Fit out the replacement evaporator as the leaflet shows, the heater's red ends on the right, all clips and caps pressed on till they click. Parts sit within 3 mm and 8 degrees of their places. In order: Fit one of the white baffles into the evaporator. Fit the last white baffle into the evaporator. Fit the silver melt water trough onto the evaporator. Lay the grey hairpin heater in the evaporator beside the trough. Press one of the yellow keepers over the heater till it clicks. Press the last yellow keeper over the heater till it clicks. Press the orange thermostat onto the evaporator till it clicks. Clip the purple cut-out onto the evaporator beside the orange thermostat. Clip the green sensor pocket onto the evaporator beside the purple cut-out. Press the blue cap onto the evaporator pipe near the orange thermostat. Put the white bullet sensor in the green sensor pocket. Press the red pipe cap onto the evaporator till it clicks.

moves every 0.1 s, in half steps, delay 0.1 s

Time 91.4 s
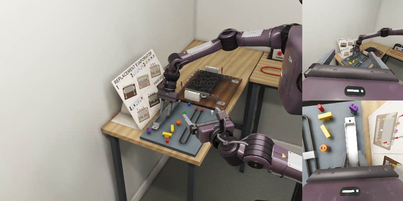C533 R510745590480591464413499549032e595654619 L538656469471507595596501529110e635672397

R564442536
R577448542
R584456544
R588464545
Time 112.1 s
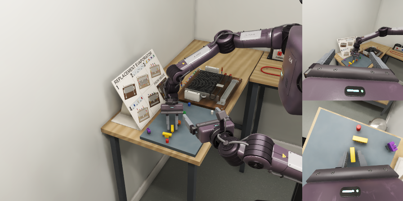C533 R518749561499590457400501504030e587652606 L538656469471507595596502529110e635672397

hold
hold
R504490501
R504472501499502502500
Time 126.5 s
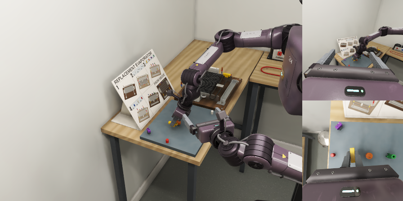C533 R518740560461591515536500593013e587651607 L538656469471507595596501529110e635672397

R573478578500504500500
R573482578500506500500
R575486581501506498500
R575490581501504498500
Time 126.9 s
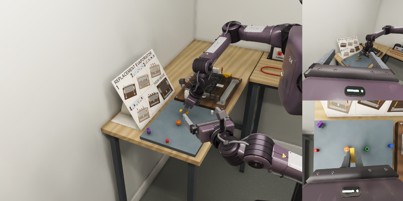C533 R535734579461591516540501592013e599648626 L538656469471507595596502529110e635672397

R575494581500504500500
R575496581500504500500
R574498583500504500500
R573500580500506500500
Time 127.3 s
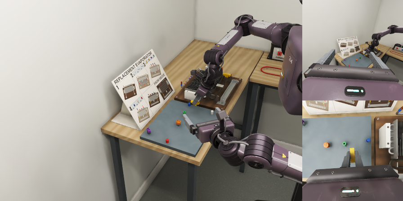C533 R551733597462591517542501591013e618646641 L538656469471507595596502529110e635672397

R573502578
R573506578500504500500
R571508578500504500500
R564510569500504500500
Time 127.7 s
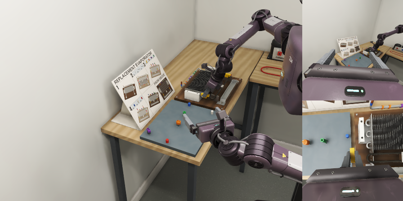C533 R567734615462591519546500589013e642643649 L538656469471507595596502529110e635672397

R554512560500504500500
R542512545500504500500
R532512531
R517508518
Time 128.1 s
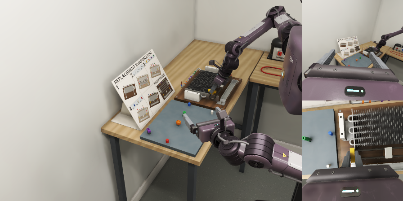C533 R578736627463591520548501588013e660640650 L538656469471507595596502529110e634672397

hold
hold
hold
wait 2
R501498496
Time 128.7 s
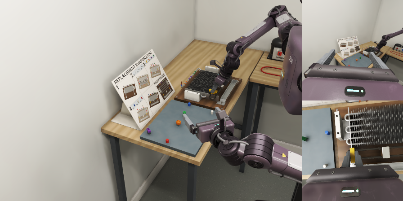C533 R579737628463591520548500588013e663639649 L538656469471507595596502529110e634672397

hold
hold
hold
R503510497499500497500
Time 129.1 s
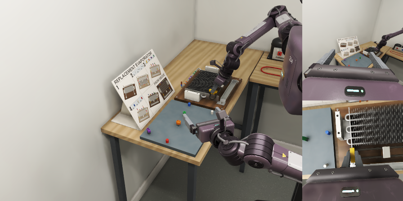C533 R579737628463591520548500588013e663639650 L538656469471507595596502529110e634672397

R504520495499500496500
R503522497
R502518501
R502518501
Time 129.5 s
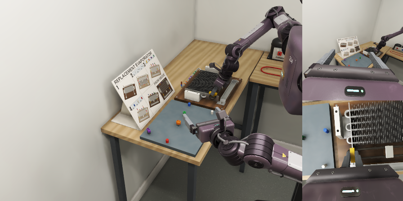C533 R579741627465592520548500588013e660640650 L538656469471507595596502529110e634672397

R500518500498502499500
R499526502
R499534502497500495500
hold
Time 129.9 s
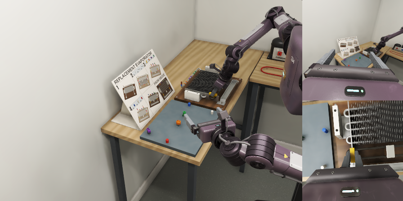C533 R579742627464591520549500587013e659640650 L539656469471507595596502529110e634672397

R499534504
hold
hold
R499522502499500497500
R500510500
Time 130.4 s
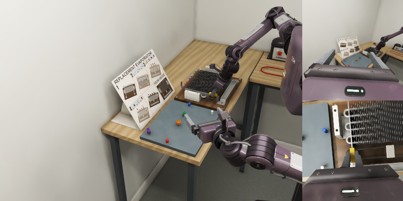C533 R579742627464591521549499587013e658641650 L539656468471507595596502529110e634672397

R500506500498500499500
R500502500500500500500
R500500500
R500498500
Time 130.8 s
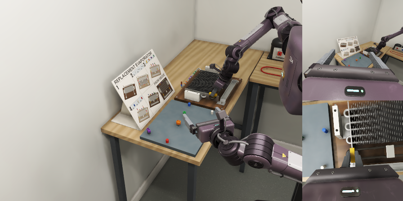C533 R579742627464591521549499587013e659640650 L538656469471507595596502529110e634672397

hold
hold
R501498498500500500527
hold
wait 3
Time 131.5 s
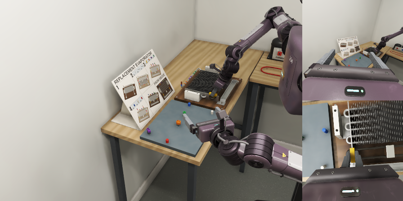C533 R579742627464591521549500587020e659640650 L538656469471507595596502529110e634672397

R504498501
hold
hold
R500490500
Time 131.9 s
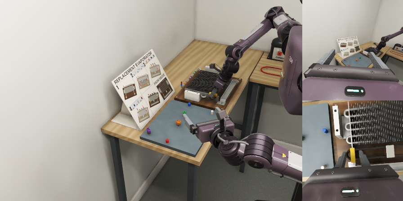C533 R579742627464591521549499587040e659640650 L538656469471507595596502529110e634672397

R499472497
R488462486500492500500
R469464467500482500500
R448472445499474502500
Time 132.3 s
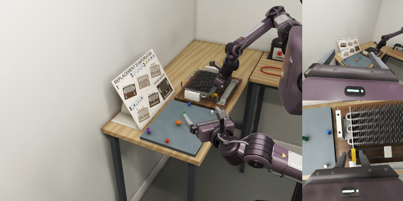C533 R578737626464591520547499588040e660640650 L538656469471507595596502529110e634672397

R435480435501470503500e428506502
R430488429502468501500
R430492429500466500500
R433498428499466502500
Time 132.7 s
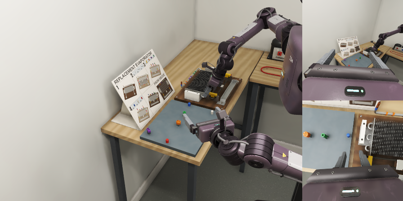C533 R564732612460591512527499596040e646641650 L538656469471507595596502529110e634672397

R433500428499464504500
R433502428499464502500
R432504430499466502500
R432508430499466502500e424506469
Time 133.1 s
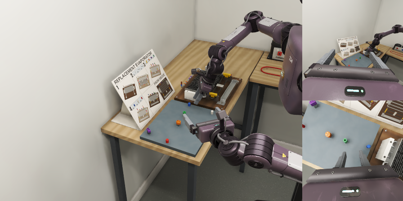C533 R549732597457590500500499600040e629644646 L538656469471507595596502529110e635672397

R434512430499466502500e426506463
R437512433499468502500e431508461
R448516441499472502500
R458516455499478502500
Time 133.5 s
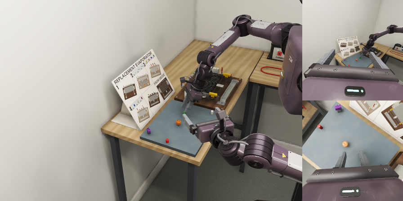C533 R534735581458590489475500597040e613645638 L538656469471507595596502529110e635672397

R471516467499484502500
R483514480499490502500
R494506492
R500500500497498501500
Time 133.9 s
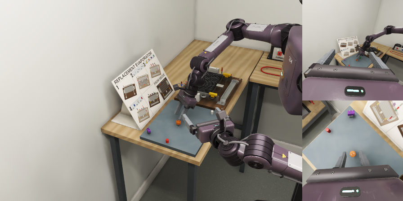C533 R526739573459590484462499593040e606648632 L538656469471507595596501529110e635672397

hold
R503498503500500500500
hold
hold
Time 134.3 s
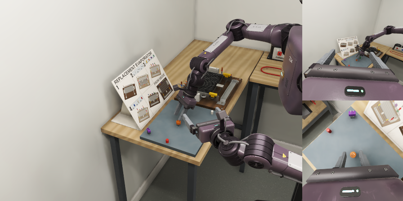C533 R526739573459589483461500592040e606648632 L538656469471507595596502529110e635672397

hold
hold
R503498503
R503498505
hold
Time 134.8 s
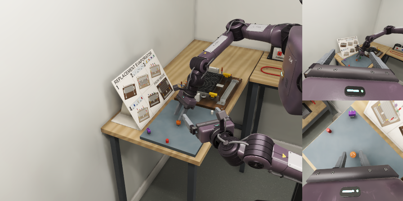C533 R526739573459590483461500592040e606648632 L538656469471507595596502529110e635672397

hold
hold
R504510501
R504524499
R503530499
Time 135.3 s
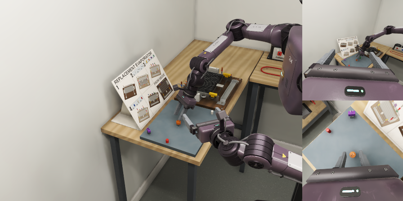C533 R526740573459590483461500592040e606648632 L538656469471507595596502529110e635672397

R502530501
R501524503
R504518501
R504510501
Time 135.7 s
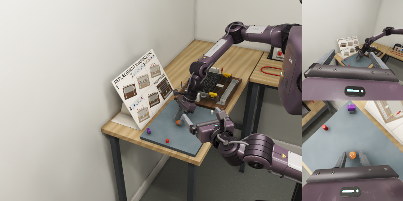C533 R526746573459590483461500592040e605651631 L538656469471507595596502529110e635672397

hold
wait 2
R502498501500500500460
hold
hold
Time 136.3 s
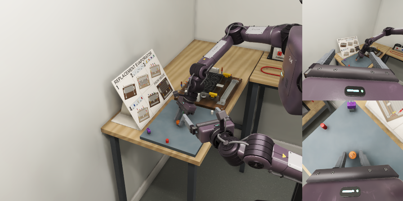C533 R526748573459590483461500592040e605652630 L538656469471507595596502529110e635672397

hold
hold
hold
R503490503499502502500
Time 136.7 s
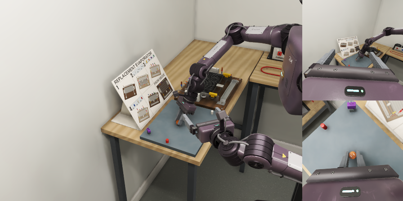C533 R526748573459590483461500592022e605652630 L538656469471507595596502529110e635672397

R504476508499504502500
R506462521500508500500
R509450537500514500500
R510448554500522500500
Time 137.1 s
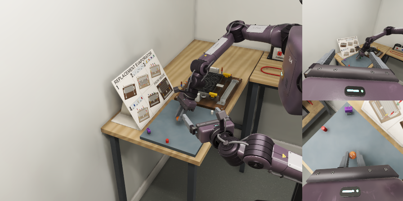C533 R526742576458589485466500594022e607650632 L538656469471507595596502529110e635672397

R514448568500530500500
R516452574500534500500
R515458578500534500500e532476523
R516464579500536500500
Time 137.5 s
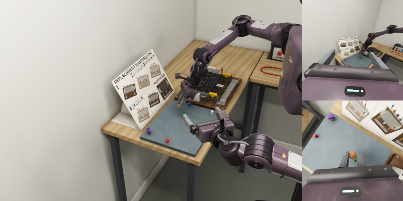C533 R529731590455589495488500599022e615645639 L538656469471507595596502529110e635672397

R516468579500536500500
R516472579501534498500
R516474579501534498500
R516478579500536500500
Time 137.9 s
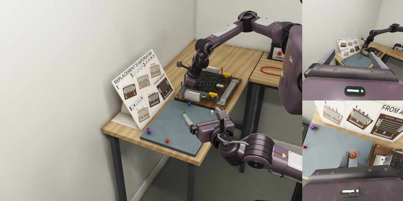C533 R532725605455589505511500599022e622642643 L538656469471507595596502529110e635672397

R516482579500536500500
R517486577500536500500
R519488578500534500500
R519492578500534500500
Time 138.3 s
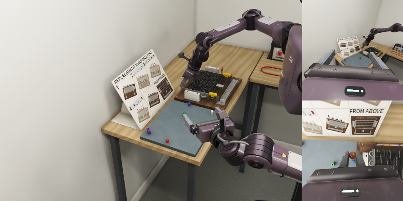C533 R535721625459590518541500591022e628640645 L538656469471507595596502529110e635672397

R519496578502536501500
R520502576502536501500e502492501
R519508578500534500500e501496498
R517514577500534500500
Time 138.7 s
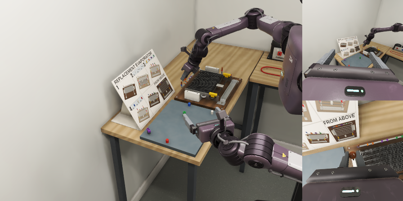C533 R539721642465589528564500577022e631640647 L538656469471507595596502529110e635672397

R520524576500534500500
R518532567500532500500
R515540557502528501500
R511542544502520501500
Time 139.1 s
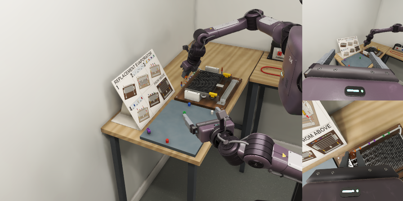C533 R542727658474590536581500559022e631641647 L538656469471507595596502529110e635672397

R510536528500512500500
R508524515500508500500
R504510506
hold
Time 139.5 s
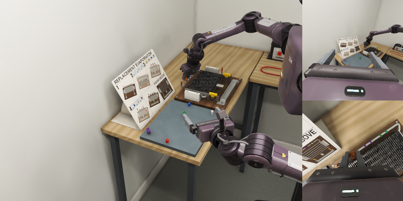C533 R544734663477589538586500551022e629644646 L538656469471507595596502529110e635672397

hold
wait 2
R501498498
R501498496
hold
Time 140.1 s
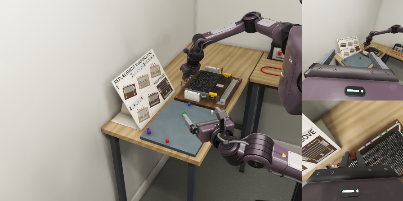C533 R544734663477589538586500551022e629644646 L538656469471507595596502529110e635672397

hold
hold
R502508501
R500516500
R500518500
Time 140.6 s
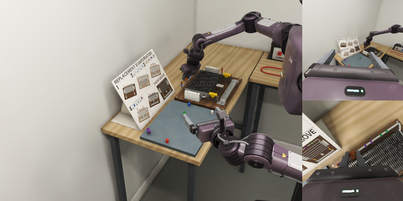C533 R544735663477589538586500551022e628644645 L538656469471507595596502529110e635672397

R502516501
R502516501
R502518501498500499500
R501524503
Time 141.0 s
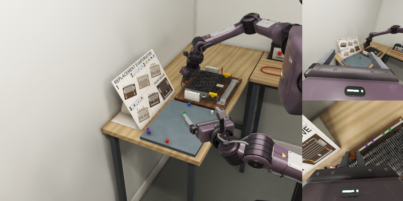C533 R543738663477589539586500551022e627645645 L538656469471507595596502529110e635672397

R501530504496498499500
R499530504
hold
R501532504
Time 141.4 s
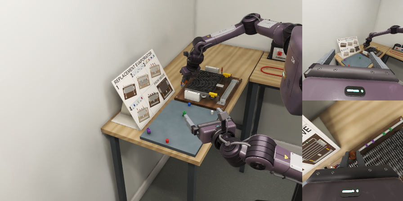C533 R543739663477589538586501551022e626646644 L539656468471507595596502529110e634672397

hold
R501530504
R501520503498500499500
R502508501
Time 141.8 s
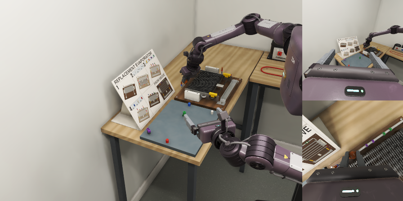C533 R543739663476589538586501552022e627646645 L539656468471507595596502529110e634672397

R502504501500500500500
R503500499
R503498499
R503496499
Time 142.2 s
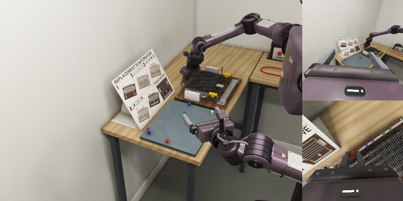C533 R543739663477589538586501552022e628646645 L538656469471507595596502529110e634672397

hold
hold
R503496499500500500522
hold
hold
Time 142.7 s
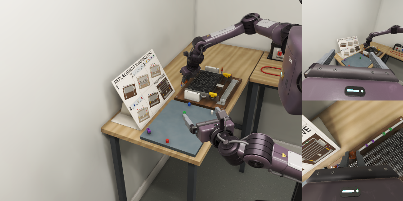C533 R543739663477590538586501552022e628646645 L538656469471507595596502529110e635672397

hold
hold
hold
R502488501
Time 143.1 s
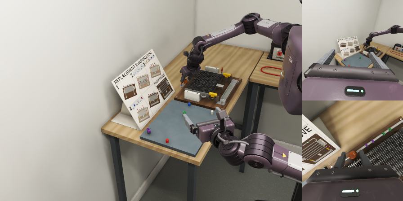C533 R543738663477589538586501552044e628645645 L538656469471507595596502529110e635672397

R502470501
R497456491500496500500
R488452473500490500500e496482501
R476458452502482501500e485486495
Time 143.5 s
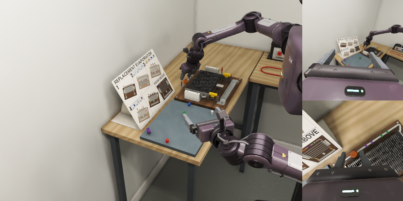C533 R542732662476590537584501554044e629644646 L538656469471507595596502529110e635672397

R460474428502474501500e471490491
R452486413500468500500e464498486
R450490408500466500500
R452496409502466501500
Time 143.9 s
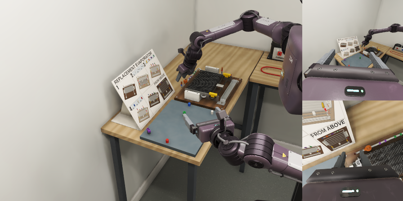C533 R535726648469589533574500567044e625641644 L538656469471507595596502529110e635672397

R453498411501466503500
R454500409499464502500
R454500409499464502500
R451502411499466502500
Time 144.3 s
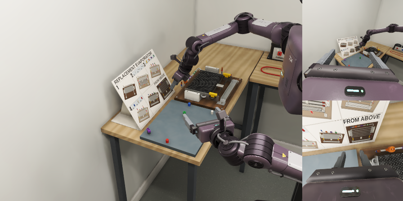C533 R524726628461589525553500584044e617643640 L538656469471507595596502529110e635672397

R453504411500466500500e450500467
R454506409500466500500e450500465
R454506409501466503500e450506459
R456508410499466502500e453508457
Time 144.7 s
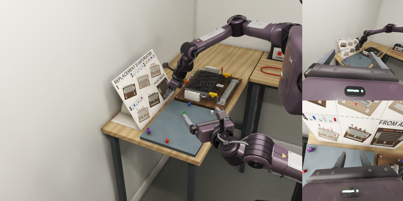C533 R511727606455588512526500596044e607643633 L538656469471507595596501529110e635672397

R455510412499466502500e452506453
R453510411499466502500e452510447
R454512409499466502500e452512440
R458516411499466502500
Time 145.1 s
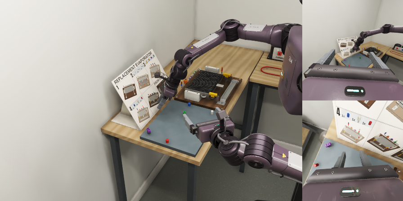C533 R501730585453588500501500600044e596645623 L538656469471507595596502529110e635672397

R459520413499466502500
R461520420499470502500
R466520430499474502500
R476520446499478502500
